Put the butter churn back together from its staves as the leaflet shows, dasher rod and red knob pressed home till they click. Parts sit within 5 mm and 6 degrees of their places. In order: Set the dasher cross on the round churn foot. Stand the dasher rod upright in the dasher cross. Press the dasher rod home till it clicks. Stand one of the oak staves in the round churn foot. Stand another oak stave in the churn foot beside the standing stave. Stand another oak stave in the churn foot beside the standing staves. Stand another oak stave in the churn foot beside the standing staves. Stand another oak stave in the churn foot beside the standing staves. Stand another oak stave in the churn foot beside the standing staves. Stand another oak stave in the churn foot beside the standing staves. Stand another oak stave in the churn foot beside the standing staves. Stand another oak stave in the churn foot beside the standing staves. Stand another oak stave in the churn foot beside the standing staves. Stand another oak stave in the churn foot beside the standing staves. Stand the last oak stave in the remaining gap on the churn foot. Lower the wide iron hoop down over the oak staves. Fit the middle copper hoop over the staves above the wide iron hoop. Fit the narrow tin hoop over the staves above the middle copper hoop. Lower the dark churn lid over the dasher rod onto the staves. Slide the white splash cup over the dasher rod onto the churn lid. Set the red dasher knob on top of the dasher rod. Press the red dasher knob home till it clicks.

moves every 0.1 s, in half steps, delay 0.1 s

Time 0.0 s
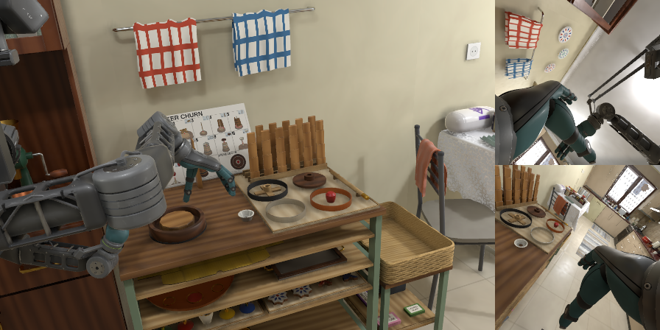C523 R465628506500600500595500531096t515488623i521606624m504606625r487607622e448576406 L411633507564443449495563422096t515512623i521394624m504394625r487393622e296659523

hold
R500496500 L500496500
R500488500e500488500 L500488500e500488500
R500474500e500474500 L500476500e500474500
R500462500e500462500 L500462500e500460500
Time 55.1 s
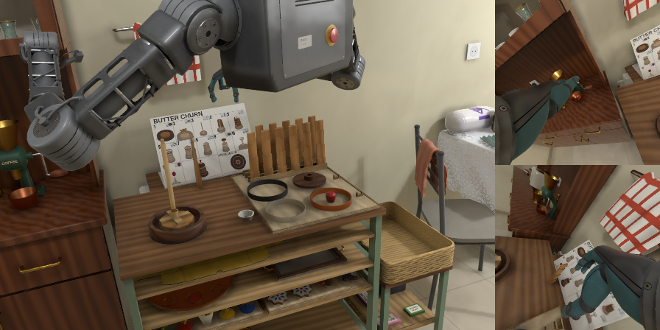C523 R469599640499600501408499539073t515503625i523588625m506592625r490540566e579577616 L362576538500600500562500422027t555396574i526357597m504350606r483358601e410563443

R404574529501442506500t500513500i500488500m500488500
R404574529501442508500t500512500i500488500m500488500
R407572528499444507500t500510500i500488500m500488500
R415564526501448506500t500509500i500495500m500488500
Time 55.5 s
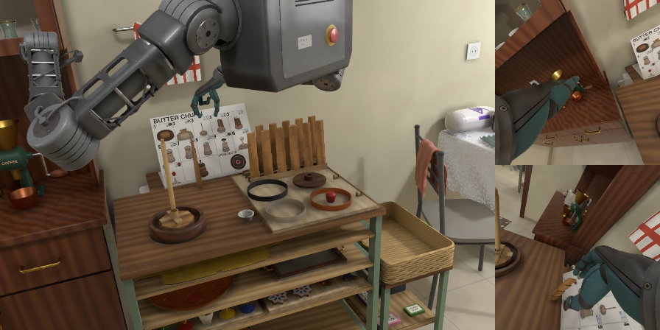C523 R453612645496600500400496505045t515516625i523574625m506578625r490540566e563578620 L362576539500600500562500422027t555396574i526357597m504350606r483358601e410563443

R422558526501454506500t500509500i500495500m500495500
R435550520500462504500t500503500m500496500
R447540514500468504500i500499500m500499500
R467524510502480504500t500507498i500496499m500494498r500500499
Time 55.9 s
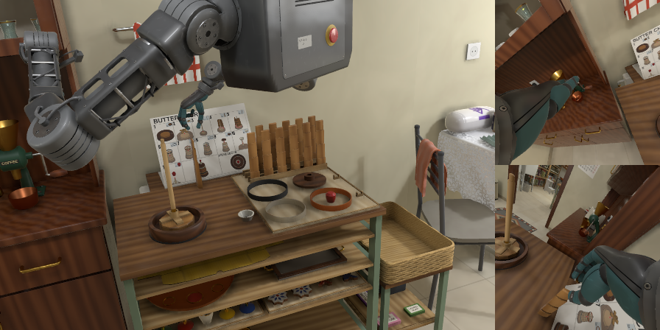C523 R436625651494600497405493471026t515526625i523566626m506567626r490540566e543576622 L362576538500600500562500422027t555396574i526357597m504350606r483358601e410563443

R486512504501490502500t500502500i500499500m500499500
R498504501500498500500t500508498i500496499m500497499r500500498
Rt500498501i500502501m500502501r500500501
Ri500502500r500500501
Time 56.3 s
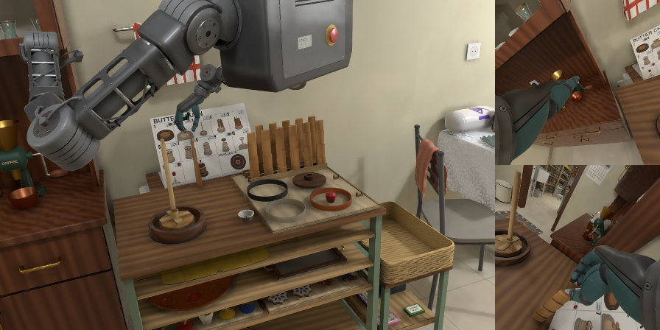C523 R433628652493600497407492464018t515531623i524563625m506564625r490540565e535575622 L362576539500600500562500422027t555396574i526357597m504350606r483358601e410563443

hold
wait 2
R503504501
R507522501500502500500
R511542504500506500500
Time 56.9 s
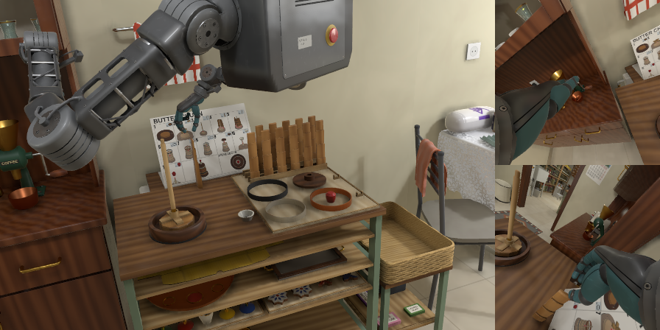C523 R433628652493600497407492464023t515528625i524566625m506566625r490540566e535575622 L362576538500600500562500422027t555396574i526357597m504350606r483358601e410563443

R510552502
R504552500
R500542500
R499532498
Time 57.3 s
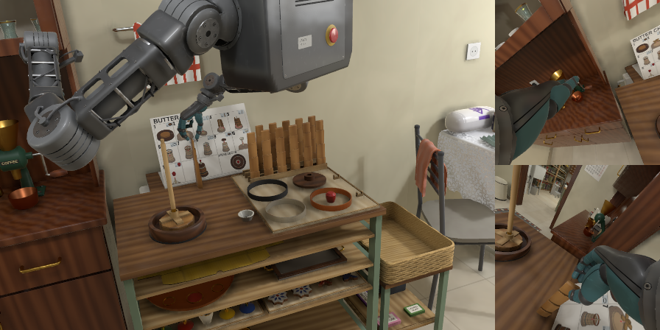C523 R435637653493600497406492467023t515528625i524566625m506566625r490540566e535577620 L362576538500600500562500422027t555396574i526357597m504350606r483358601e410563443

R500518500
hold
hold
hold
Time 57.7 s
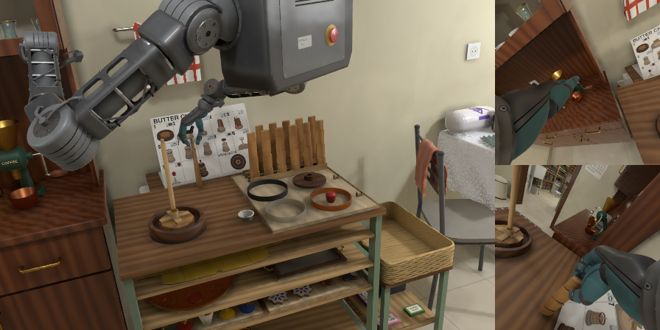C523 R434641652492600497406492467023t515528625i524566625m506566625r490540566e534577619 L362576538500600500562500422027t555396574i526357597m504350606r483358601e410563443

Rt500506500i500496500m500495500
hold
Rt500506500i500496500m500494500
Rt500505500i500496500m500494500
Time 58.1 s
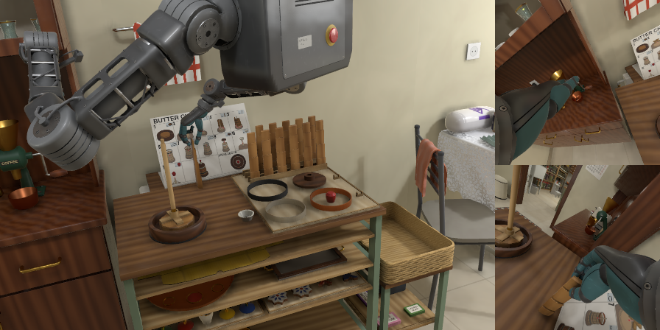C523 R434641652492600497406492467014t515533625i524562625m506562626r490540566e534577619 L362576538500600500562500422027t555396574i526357597m504350606r483358601e410563443

Rt500505500i500496500m500494500
Rt500505500i500496500m500494500
Rt500501499i500495500m500499499
Rt500500499i500495500
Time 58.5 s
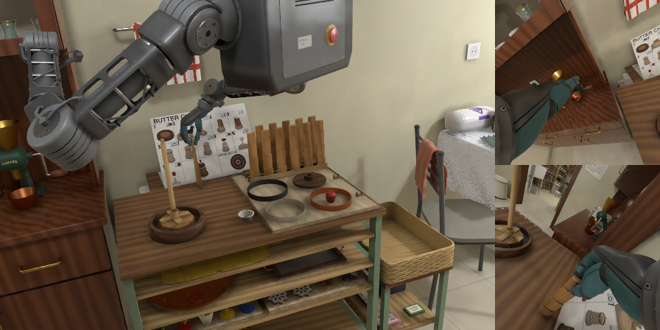C523 R434641652492600497406492467006t515536625i524558625m506556626r490540566e534577619 L362576539500600500562500422027t555396574i526357597m504350606r483358601e410563443

Rt500506498i500499499m500496498
Rt501514496i499498498m500493498r500501498
Rt502520493i498495497m499491496r500500497
Rt502521493i498491497m499490496r500500497
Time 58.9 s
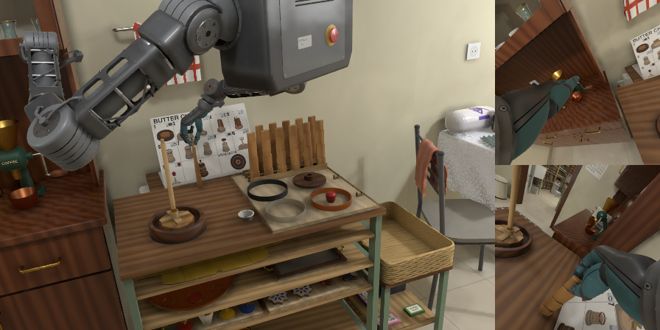C523 R434641652493600497406492467004t516538624i524557625m506555626r490540565e534577619 L362576538500600500562500422027t555396574i526357597m504350606r483358601e410563443

R500486500t501519493r500500497
R499462498r500500497
R498442490500492500500m500490495r500500497
R495434474500478500500
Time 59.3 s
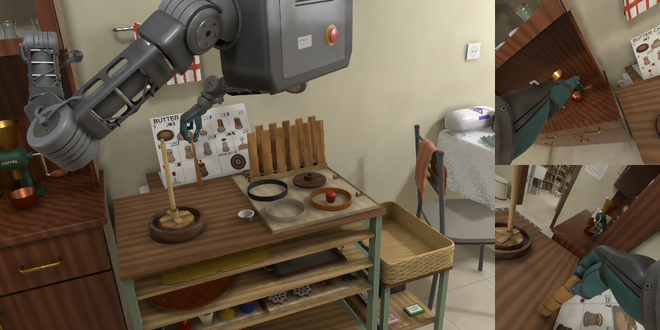C523 R434637652493600497406492466003t516538624i523557625m506555626r490540561e535577619 L362576538500600500562500422027t555396574i526357597m504350606r483358601e410563443

R490446448498460501500m499490495r500501497
R485468426499446503500
R481486408497434503500
R479492398497428503500r500501498
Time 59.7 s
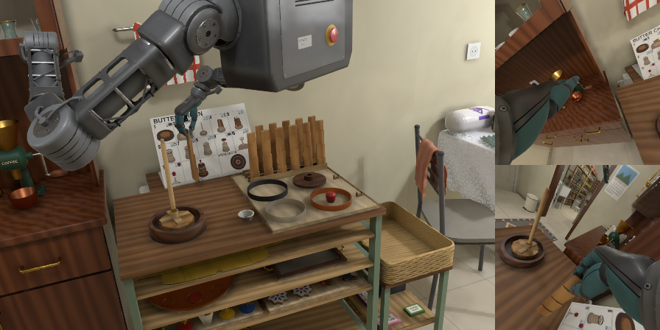C523 R432628640493600495420491440003t516538624i524557625m506555626r490541558e533575621 L362576539500600500562500422027t555396574i526357597m504350606r483358601e410563443

R480492395496424502500
R480494395498424501500
R479494398498424501500
R480496400498428501500
